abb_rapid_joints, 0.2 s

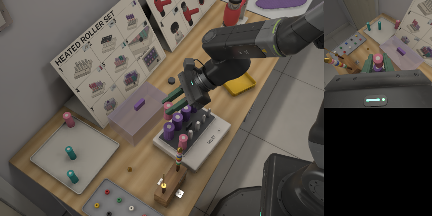R joints 32 27 103 68 46 69, 499 -124 212, 66 38 -65, 51 -86 0, 26. Torso joints 468. Base. Camera 382 358 943, 15 -53 -83, -96 -27 0
MoveAbsJ [31.6,27.4,102.6,68.1,46.3,69.3], vmax, fine, tool0;
g_MoveTo 26.2;
Set_torso [468.2];
Set_base [0.0,0.0,0.0];

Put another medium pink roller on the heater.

MoveAbsJ [37.0,27.3,107.8,68.6,49.4,60.7], vmax, fine, tool0;
g_MoveTo 0.2;
